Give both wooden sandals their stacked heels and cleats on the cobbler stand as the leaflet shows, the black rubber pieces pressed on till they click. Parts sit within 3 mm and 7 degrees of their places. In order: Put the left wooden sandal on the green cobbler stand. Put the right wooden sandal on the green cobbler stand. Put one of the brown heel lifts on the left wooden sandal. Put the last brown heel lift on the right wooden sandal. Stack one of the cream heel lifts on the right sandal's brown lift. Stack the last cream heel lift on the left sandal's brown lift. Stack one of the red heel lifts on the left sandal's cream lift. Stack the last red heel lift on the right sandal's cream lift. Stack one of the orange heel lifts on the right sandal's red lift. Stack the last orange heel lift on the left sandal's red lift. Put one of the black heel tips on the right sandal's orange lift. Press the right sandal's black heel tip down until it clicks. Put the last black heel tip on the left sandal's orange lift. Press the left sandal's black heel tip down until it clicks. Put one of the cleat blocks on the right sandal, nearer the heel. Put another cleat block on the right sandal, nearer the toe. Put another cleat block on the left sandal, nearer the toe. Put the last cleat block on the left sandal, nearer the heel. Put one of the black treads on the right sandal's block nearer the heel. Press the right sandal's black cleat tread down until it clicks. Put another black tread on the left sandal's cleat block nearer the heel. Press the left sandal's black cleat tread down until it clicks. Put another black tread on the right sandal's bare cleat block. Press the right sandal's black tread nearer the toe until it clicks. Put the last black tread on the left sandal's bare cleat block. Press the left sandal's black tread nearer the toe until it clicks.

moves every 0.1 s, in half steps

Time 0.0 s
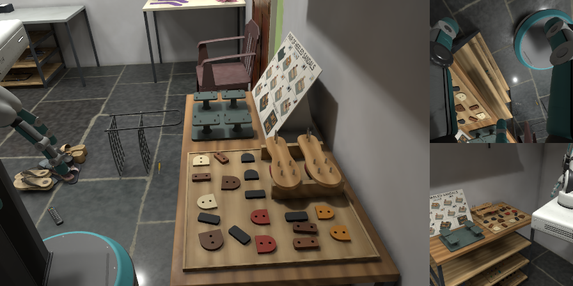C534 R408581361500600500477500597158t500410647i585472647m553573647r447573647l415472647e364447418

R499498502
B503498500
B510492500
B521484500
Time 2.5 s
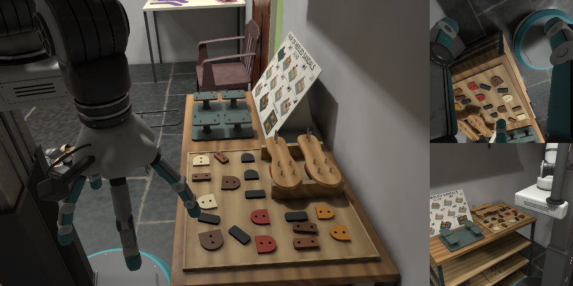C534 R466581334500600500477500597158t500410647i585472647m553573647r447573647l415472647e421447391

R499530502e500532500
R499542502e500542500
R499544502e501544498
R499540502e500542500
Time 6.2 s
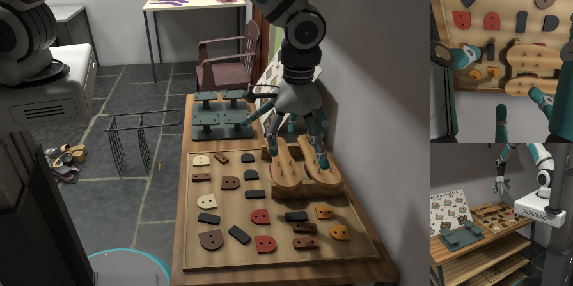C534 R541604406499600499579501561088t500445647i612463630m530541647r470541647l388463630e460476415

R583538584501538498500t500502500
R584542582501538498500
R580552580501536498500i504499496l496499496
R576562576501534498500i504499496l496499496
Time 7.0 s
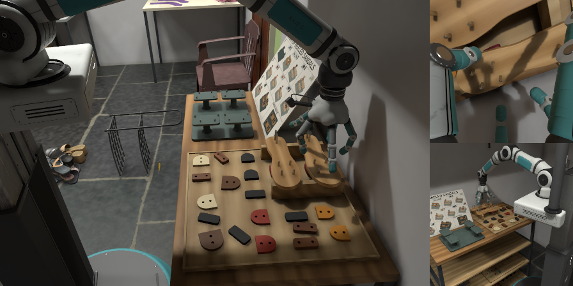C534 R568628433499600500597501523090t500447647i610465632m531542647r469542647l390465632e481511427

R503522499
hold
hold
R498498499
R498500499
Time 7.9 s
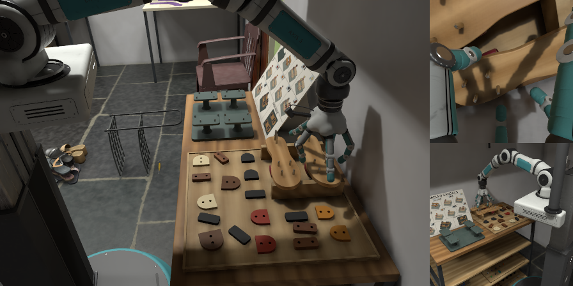C534 R568637433500600500597500523090t500447647i610465632m531542647r469542647l390465632e483517428

R497534501t500505500m497496500r503496500
R497522501t500505500
Rt500505500m497496500r503496500
Rt500505500m497495499r503495499
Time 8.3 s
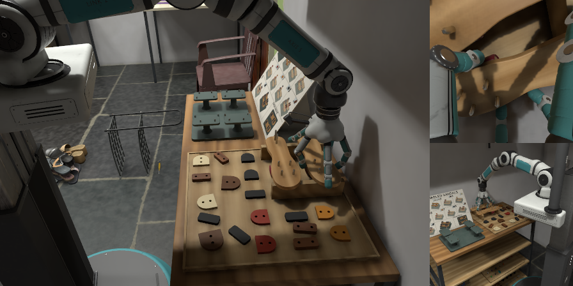C534 R568641433500600499597500523079t500452647i610465632m528538647r472538647l390465632e483520428

Rt500505499m496495498r504495498
Rt500501500m497496497r501499500
Rt500503499m499499500r501498500
Rt500510498i501499499m497495500r504493499l499500499
Rt500517495i498500502m494490498r508488496l502501502
R498496499t500518495i495502504m493488497r508487496l505501504
R498486499t500518495i493502506m493488497r508486496l506502505
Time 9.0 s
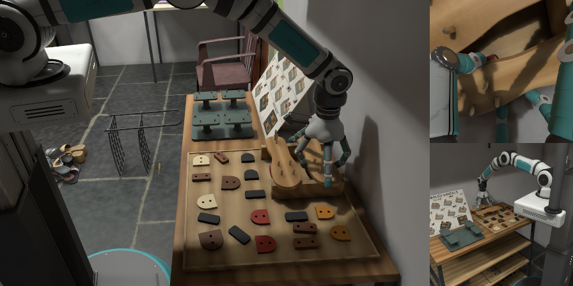C534 R568641433500600500597500523072t500455646i606465635m525535646r475537646l394466635e483520428

R498474499t500519495i494502505m492487496r508485496l506502504
R498462499i494502505m493487496l505502504
R498460499i496501503l504501503
R498472499l505501503
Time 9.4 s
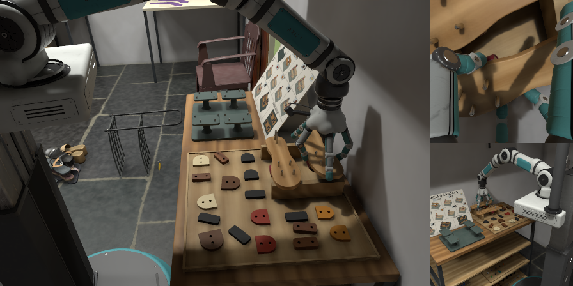C534 R568634433500600499597500523072t500456647i601467640m524535646r475537646l399467639e482515428

Rr507484496l502500501
hold
Rl503501502
R498496499
hold
R497494498
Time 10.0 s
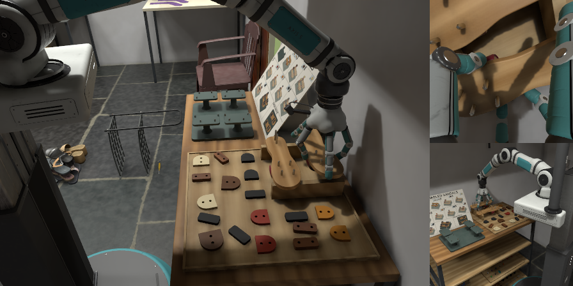C534 R568633433500600499597500523072t500455647i600467640m525535646r475537647l401468640e482515428

R497494498
Rt500519494m494487496r506483495
hold
hold
R491484499
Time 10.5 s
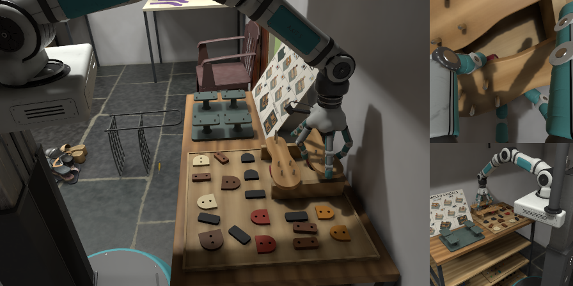C534 R568633433500600499597500523072t500455647i600467640m525535646r475536647l401468640e482514428

R478470501
R454458510
R429456521r505483495
R410458535
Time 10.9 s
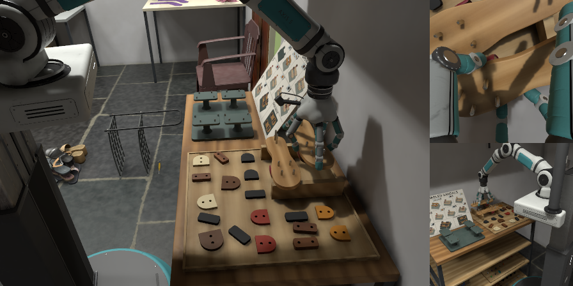C534 R559626436501600499597500523072t500455647i600467640m525535646r475536647l401467640e477501429

R395462547
R392468559
R396474569
R401480576
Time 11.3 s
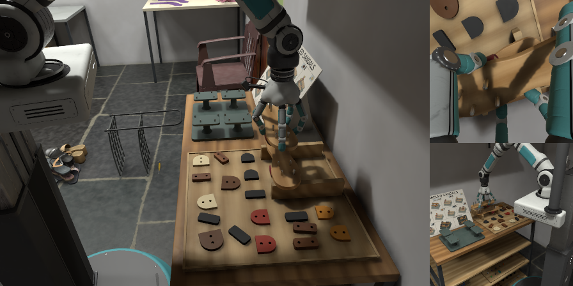C534 R537619448501600499597499523071t500455647i600467640m525535646r474536647l401467640e466484436

R405484581
R411488587m495486496r504482495
R415492591502502501500
R422496596
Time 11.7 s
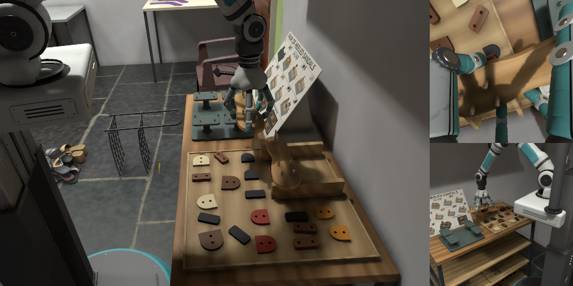C534 R518617467501600499598499522071t500455647i600467640m525534646r474536647l401467640e456476445

R427500599
R431506603
R435510605
R438514605
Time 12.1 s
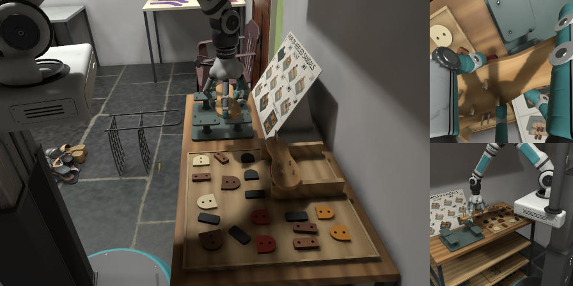C534 R504619490501600499598499522071t500455647i600467640m525534646r474536647l401467640e450476457

R439518606502502501500
R440526601
R441534595
R450540575
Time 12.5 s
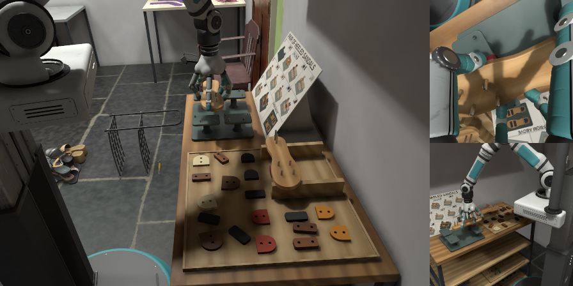C534 R492625512501600499598500521071t500455647i600467640m525534646r474536647l401467640e446481470

R462544552
R480542525r503482495
R494536506
R499520497
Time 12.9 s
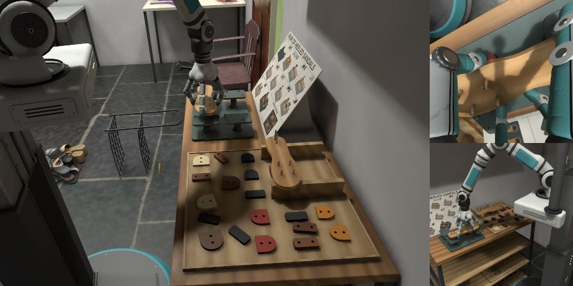C534 R487634520500600499598500521071t500455647i600467640m525534646r474536647l401467640e446488477

hold
hold
hold
R498506499
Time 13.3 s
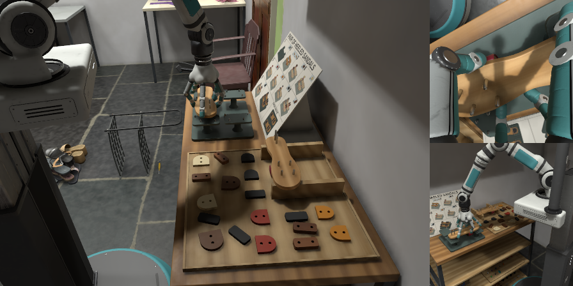C534 R487635520500600500598500521071t500455647i600467640m525534646r474536647l401467640e447489477

R498514499
R499518497
R499516497m496487496r503481495
hold
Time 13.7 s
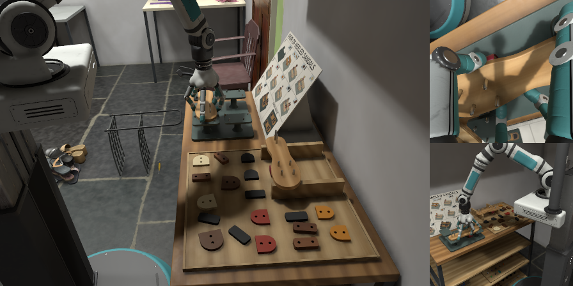C534 R487639520500600500598500521071t500455647i600467640m525534646r474536647l401467640e448491478

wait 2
R498500499t500515496m497491498r503486497l502501501
Rt500505499m499497499r501495499l501500500
Rt500499500m500500501r500501500l500500501
Rm501500501
Rm501500501r499500500l499500500
Rt500499500m501501500r499500500l501501501
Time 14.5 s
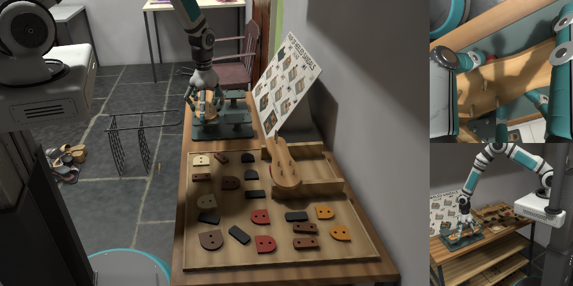C534 R487639520500600500598500521075t500453647i600467640m525536647r473537647l399466639e448492478

R498498496t500497500m502502500r498502500
Rt500495500i504499497m505505500r496504500l498500499
Rt500496500i508497493r496504500l496499497
Rt500499500m503503500r498503500l491497493
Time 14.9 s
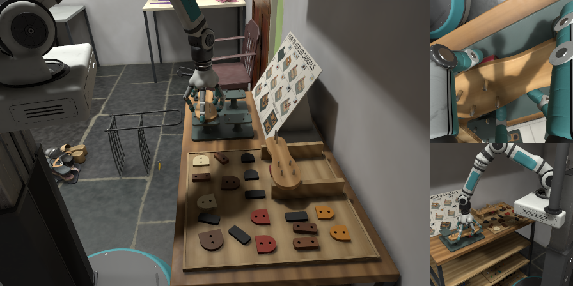C534 R487639520500600500598500521084t500449647i602467638m529539647r470541647l398466638e448492478

Ri506498495r500501500
Ri506499495l493498494
Ri505499496m500501500l495499496
hold
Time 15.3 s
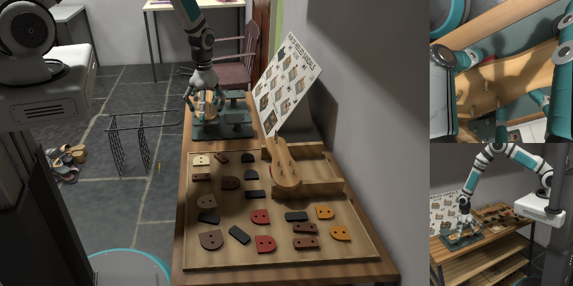C534 R487639520500600500598500521086t500449647i605466636m530541647r470542647l390464632e448492478

hold
R500482496500498500500i504499497
R504464489500492500500t500498500i504499497m501501500r499501500
R515450474500478500500i504499497m501502500l499500499
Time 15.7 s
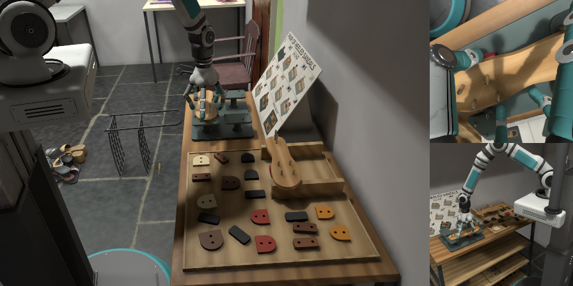C534 R487636519500600500597500523086t500449647i608465633m530541647r470542647l388464630e447489477

R527444455500462500500i504498496
R537450438500448500500m501501500
R543460428499438502500
R547470425499432502500
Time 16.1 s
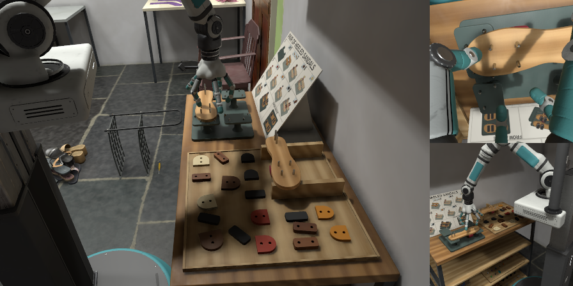C534 R494626508500600500583500556089t500447647i612463630m531543647r469542647l387464629e448481467

R548478424500430500500i501500499
R548484424500432500500
R546488423498432499500
R546492423498430499500
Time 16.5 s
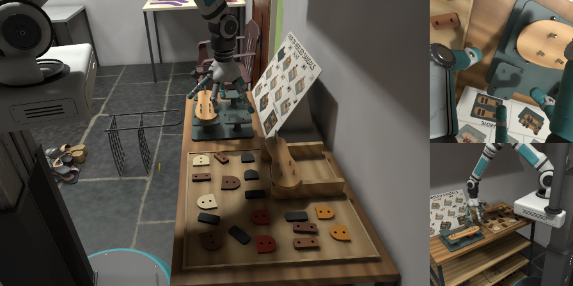C534 R505623491500600500545500589089t500447647i613463629m531543647r469542647l387464629e452479458

R546494423500430500500
R549496422500430500500
R549498422498430499500
R548502424499430497500
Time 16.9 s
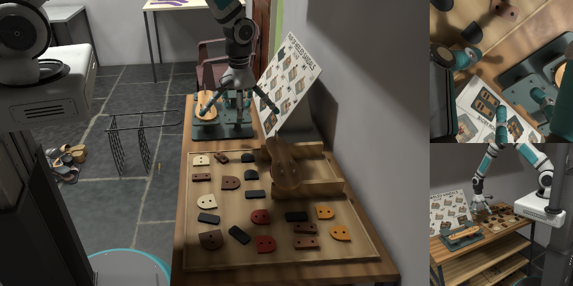C534 R515622475499600500494500600089t500447647i613463629m531543647r469542647l387464629e457479449

R548504424501432498500
R546504423500432500500
R546506423498430499500
R548508424498430499500
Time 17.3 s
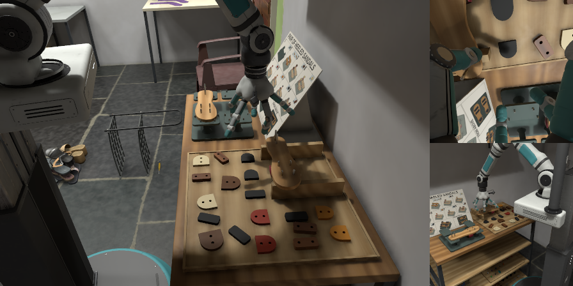C534 R524623461500600500452500588089t500447647i613463629m531543647r469542647l387464629e463482441

R548510424500432500500
R546512423500432500500
R546516423501432498500
R542518430499436497500
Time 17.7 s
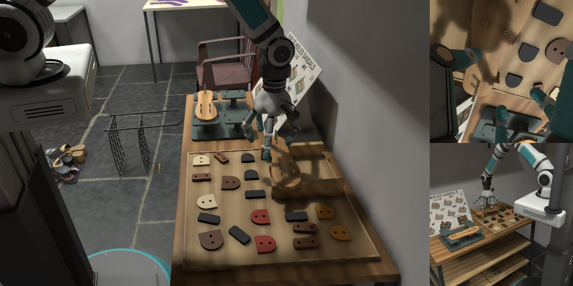C534 R535626443499600500412499547089t500447647i613463629m531543647r469542647l387464629e469487433

R536520440498446499500
R526522457498462499500
R516520473501476498500
R505510487501488498500
